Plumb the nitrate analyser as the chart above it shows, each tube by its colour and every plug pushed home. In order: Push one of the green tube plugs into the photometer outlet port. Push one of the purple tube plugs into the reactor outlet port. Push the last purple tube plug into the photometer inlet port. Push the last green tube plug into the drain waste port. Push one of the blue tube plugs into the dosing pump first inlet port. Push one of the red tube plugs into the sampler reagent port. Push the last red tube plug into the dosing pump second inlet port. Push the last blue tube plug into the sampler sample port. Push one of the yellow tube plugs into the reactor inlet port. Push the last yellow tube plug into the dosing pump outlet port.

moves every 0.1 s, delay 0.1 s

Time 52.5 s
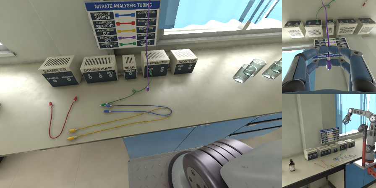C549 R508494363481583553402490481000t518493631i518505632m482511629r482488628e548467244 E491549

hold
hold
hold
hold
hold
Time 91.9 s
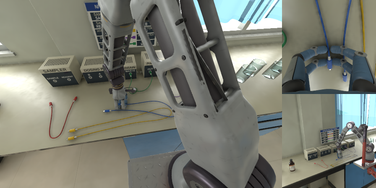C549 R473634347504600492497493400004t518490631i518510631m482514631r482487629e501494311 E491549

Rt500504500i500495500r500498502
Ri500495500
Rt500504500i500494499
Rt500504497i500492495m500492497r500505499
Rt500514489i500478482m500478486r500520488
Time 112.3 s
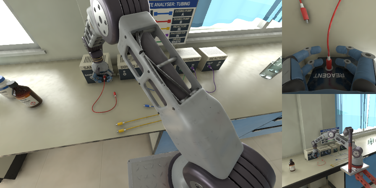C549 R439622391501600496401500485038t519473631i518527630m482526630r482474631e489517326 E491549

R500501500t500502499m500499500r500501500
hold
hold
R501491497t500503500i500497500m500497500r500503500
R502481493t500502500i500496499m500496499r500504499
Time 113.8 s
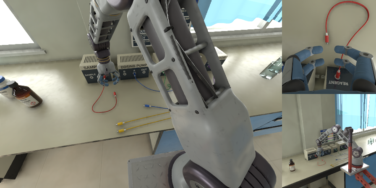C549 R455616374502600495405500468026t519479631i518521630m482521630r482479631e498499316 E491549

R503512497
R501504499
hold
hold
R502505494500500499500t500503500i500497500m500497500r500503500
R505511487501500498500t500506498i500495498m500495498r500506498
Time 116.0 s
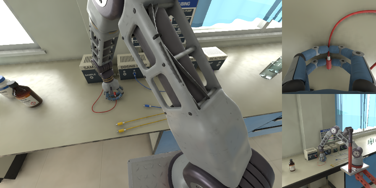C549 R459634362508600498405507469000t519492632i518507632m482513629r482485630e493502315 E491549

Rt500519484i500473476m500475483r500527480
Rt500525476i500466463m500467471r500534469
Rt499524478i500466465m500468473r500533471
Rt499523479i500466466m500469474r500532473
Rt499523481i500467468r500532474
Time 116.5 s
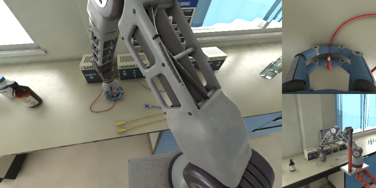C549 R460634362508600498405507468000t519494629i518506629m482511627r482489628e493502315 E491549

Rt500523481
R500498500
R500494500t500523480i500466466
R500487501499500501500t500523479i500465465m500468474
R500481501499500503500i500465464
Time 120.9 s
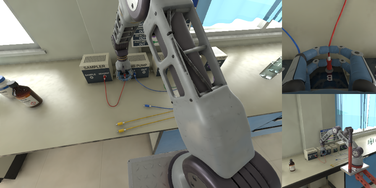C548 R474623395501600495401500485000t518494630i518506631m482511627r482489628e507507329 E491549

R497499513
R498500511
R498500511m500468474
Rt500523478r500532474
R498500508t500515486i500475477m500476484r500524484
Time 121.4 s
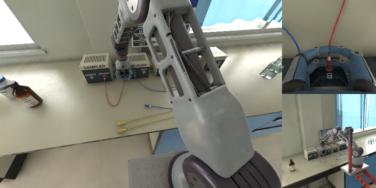C548 R474623396501600495401500485000t518494630i518506631m482511627r482489627e507507330 E491549

R499500504t500496496i500498493m500496497r500504497
R499500503t500483500i500517500m500512503r500488503
Rt500481501i500521501m500515503r500486503
R500501501t500485502i500520503m500515503r500485503
R500500498t500494501i500509501m500507501r500493501
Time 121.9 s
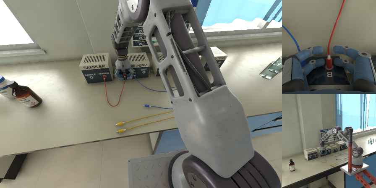C549 R474622397500600496401500484033t518475631i518523631m482524630r482476631e507507329 E491549

Rt500499500i500502500m500501500r500499500
Rt500501500
hold
Rt500501500
R500498499t500502500i500498500m500498500r500502500
R501489496t500502500
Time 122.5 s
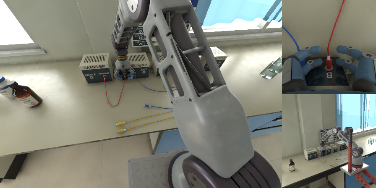C549 R473622396500600496401500484035t518475631i518526631m482526631r482475631e507507329 E491549

R502479492t500507498i500489496m500489496r500511496
R503468486500498500500t500501500i500499500m500499500r500501500
R505462481499495500500i500499500m500499500r500501500
R511465473499487500500t500507497i500488495m500488495r500512495
R517476467500479500500t500500501i500500501m500500501r500499501
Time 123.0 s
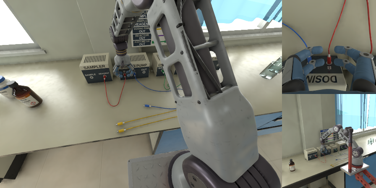C549 R475608389501600495402500479027t518478630i518521630m482521630r482480630e511495319 E491549

R520487463500473500500t500499501m500503502
R522496464499470500500r500493503
R522501465499469500500
R522502465499469500500
R521502465500469500500
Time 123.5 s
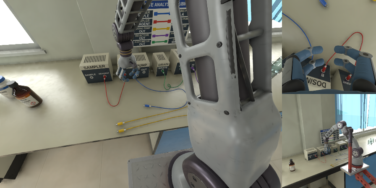C549 R486604370503600496425500434026t518479631i518520631m482521631r482479631e518483305 E491549

R522503466500469500500
R523506464499470500500
R525512464499471499500
R525521468500477500500
R522528475500485500500
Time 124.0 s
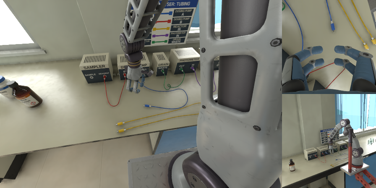C549 R498608352505600499471500404026t518478631i518521631m482521631r482479631e524477295 E491549

R517528483499492500500
R511523490
R506514496
hold
R500500500
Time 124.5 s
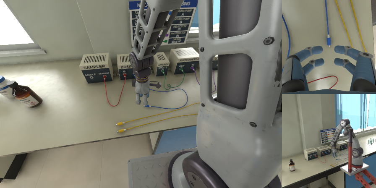C549 R505620345505600499481500402026t518478631i518521631m482521631r482479631e523479299 E491549

hold
R501501500501500500500t500504500i500498500m500498500r500502500
R507505499502499500500t500504499i500497499m500497499r500503499
R514510497503499499500t500508496i500490495m500490495r500510495
R519514496503499499500t500501500i500499500m500498500r500502500
R521516496504498499500t500503499i500494498m500494498r500506498
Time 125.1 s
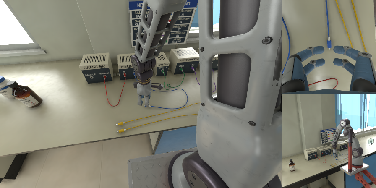C549 R509622345506600502482503402014t518485628i518515628m482515628r482485628e524479301 E491549

R519517497504498499500t500497502i500503503m500503503r500497503
R514517497503499500500i500503502m500503502r500497502
R508516498502500500500
R504514499t500502501i500499501m500499501r500501501
R501512500t500506500i500495500m500495500r500505500
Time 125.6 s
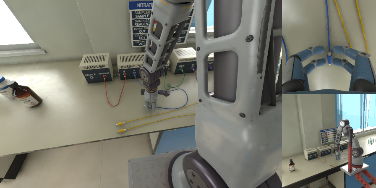C549 R516631343506600507483508402019t518482630i518517631m482517631r482483631e524482306 E491549

R500511500
R500506500t500504500i500495500m500495500r500505500
Rt500503500i500495500m500500501r500501500
R500502500t500503500i500495500m500501501r500500499
Rt500503500i500495500
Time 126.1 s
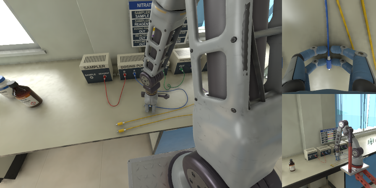C549 R516634343506600507483508402005t518489631i518510631m482513630r482486631e523484309 E491549

Rt500504500i500495500r500501500
Rt500504500i500494499r500501500
Rt500504499i500494499r500501500
Rt500500499i500498499m500500501
Rt500510492i500483488m500486492r500516491
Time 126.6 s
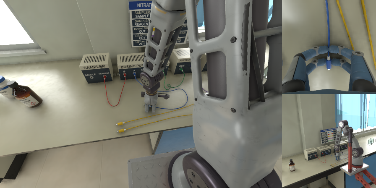C549 R516634343506600507483508402000t518492632i518507632m482513629r482485631e523484309 E491549

Rt500519484i500471475m500473481r500529479
Rt500525477i500466463m500467470r500535468
Ri500466465m500468473r500534470
Rt500524479
R500499500i500467467
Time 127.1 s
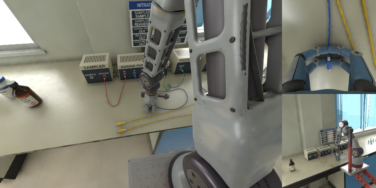C549 R516635343506600507483508402000t518494629i518505629m482511628r482488629e523484309 E491549

R500496500
R500492500
R501487500499499500500
R500481501497499500500
R500473501496500501500
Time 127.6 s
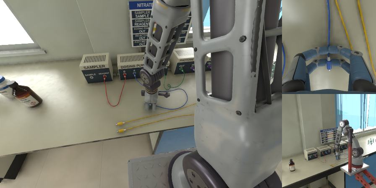C549 R516629343506600505484506401000t518494629i518505629m482511628r482488629e525481305 E491549

R499467501496500501500
R499468500497500501500
R499474500497500500500
R500485500
R501495500499500500500
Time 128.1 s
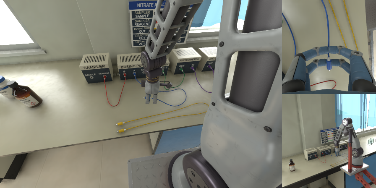C549 R516615343505600500484501401000t518494629i518505629m482511628r482488629e530475294 E491549

hold
hold
hold
R491495502504503502500
R482489504509507504500
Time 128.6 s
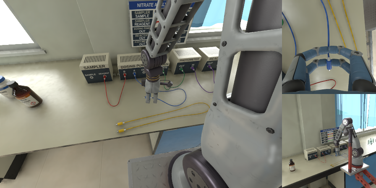C549 R515615343504600502483503402000t518494629i518505629m482511628r482488629e530474293 E491549

R470485506511512506500
R461484509510515507500
R454486511508517509500
R452490512507518510500
R450496512504518510500
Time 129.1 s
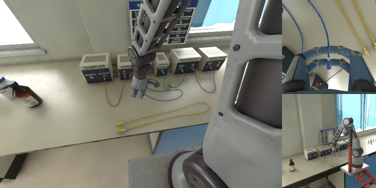C549 R494607349494598519456514412000t518494629i518505629m482511628r482488629e526473286 E491549

R449500512502518511500
R449504513501518511500
R450504513500518510500
R450505512498518509500
R449505512497517509500
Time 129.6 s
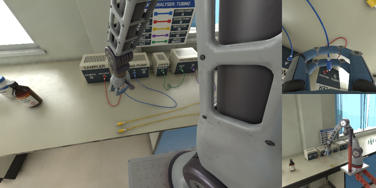C549 R467608356483596523427504431000t518494629i518505629m482511628r482488629e515478292 E491549

R449505513495517508500
R449504513493518506500
R449504513491518503500
R449505513489518500500
R449505514488518497500
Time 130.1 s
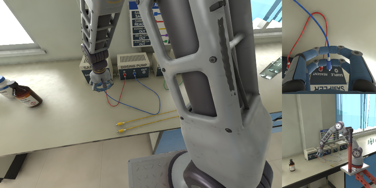C549 R440610363483597515409490459000t518494629i518505629m482511628r482488629e499488301 E491549

R450506516489517495500
R457510520490514494500
R465515523491511493500
R476518525492507493500
R485518525494504494500
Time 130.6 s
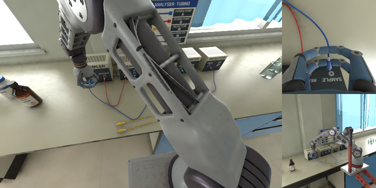C549 R420617373496600500402496483000t518494629i518505629m482511628r482488629e482511314 E491549

R492516523496502496500
R495514517497501498500
R498508510
R500502504500500500500
hold
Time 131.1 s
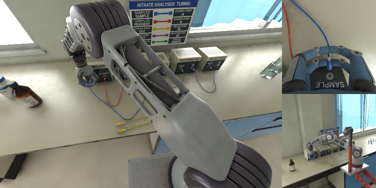C549 R418622380500600494401500485000t518494629i518505629m482511628r482488629e478524321 E491549

R500500500
hold
R499500504
R498500507
R498500509
R498500508
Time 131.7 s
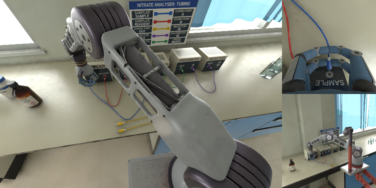C549 R417622382500600495401500485000t518494629i518505629m482511628r482488629e477526322 E491549

R499500507
R499500506
R499500505
R499501505
R499500506
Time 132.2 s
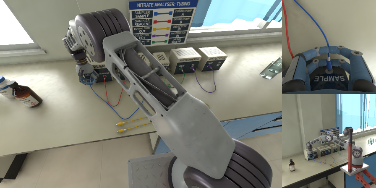C549 R417622385501600495401500485000t518494629i518505629m482511628r482488629e477529324 E491549

R498500508
R498500509
R498500511
R498500512
R498500512
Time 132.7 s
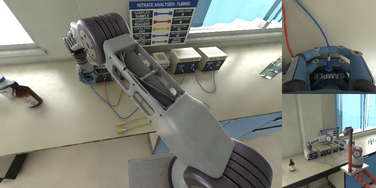C548 R416622387501600495401500485000t518494629i518505630m482510627r482488629e477531325 E491549

R498500512
Rt501522480i500467467m500469474r500533472
R499500508t501514488i500476479m500477484r500525482
R499500505t500496498i500500495m500497498r500505496
R500500504t500483503i500519501m500513503r500489501
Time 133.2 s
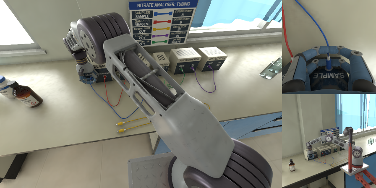C548 R416622388500600497401500485000t519494629i518504629m482510628r482487629e477530325 E491549

R500500503t500481502i500523502m500516503r500487501
Rt500483502i500521503m500517503r500486502
R501500501t499494500i500509501m500507501r500494501
Rt499500500i500502500m500501500r500499501
Rt500502500i500499500
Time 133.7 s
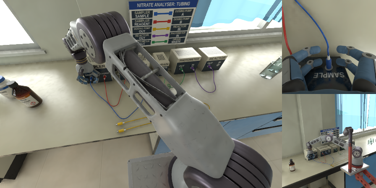C549 R416622388500600497401500485038t518473631i518527630m482527631r482474630e477530324 E491549

Rr500501500
Ri500499500
R500498501498500500500t500502500i500499500m500498500r500502500
R501489499501500503500t500504500i500495500m500496500r500504500
R502477496504500506500t500506497i500490496m500490496r500510496
R503464491506500508500t500499500i500499500m500499500r500501500
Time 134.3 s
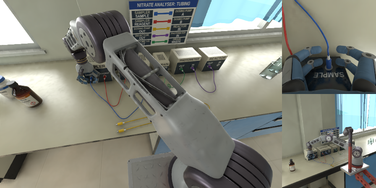C549 R416619387497600499401497485030t519477631i518523630m482523630r482477631e479523322 E491549

R503462486507500508500t500499500i500500501m500499500r500501500
R503466484506500508500t500507497i500488495m500488495r500512495
R503477485505499507500t500500501i500500501m500501501r500499501
R502488490t500499502
R501495496501500501500t500497502
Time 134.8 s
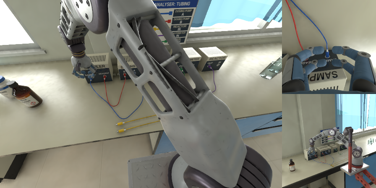C549 R417603381484598510403486483020t519480629i518516629m482516628r482484629e487504312 E491549

hold
R500500500
B500498500
B501491500
B501478500
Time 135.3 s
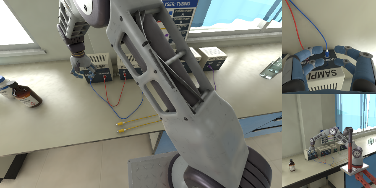C549 R418603380484598510402486483026t519479630i518521631m482521630r482479631e488504312 E491549

B500463500
B500450499
B500443499
B500442499
B501446500
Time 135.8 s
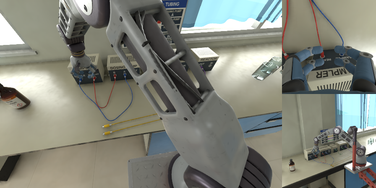C549 R418603380484598510402486483026t519479630i518521631m482521630r482479631e490504312 E491549

B501455500
B500468500
B500485500
hold
hold
